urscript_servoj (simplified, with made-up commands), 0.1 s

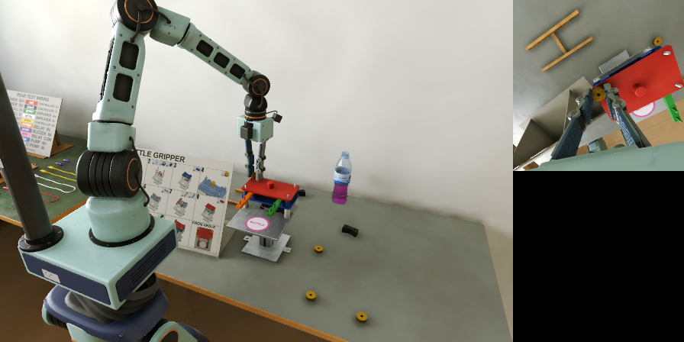R joints -19 28 -52 111 28 54 150, 436 -168 233, 0 1 -100, -29 -96 -1, 24. Torso joints 372. Base. Camera -457 -562 743, 81 35 -46, 40 -92 0
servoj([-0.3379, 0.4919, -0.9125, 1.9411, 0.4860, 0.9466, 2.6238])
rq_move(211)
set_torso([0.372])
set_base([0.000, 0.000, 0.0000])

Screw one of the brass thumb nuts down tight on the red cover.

servoj([-0.3006, 0.4711, -0.8594, 1.9403, 0.4439, 0.9324, 2.4320])
rq_move(190)
set_base([0.000, 0.000, -0.0001])
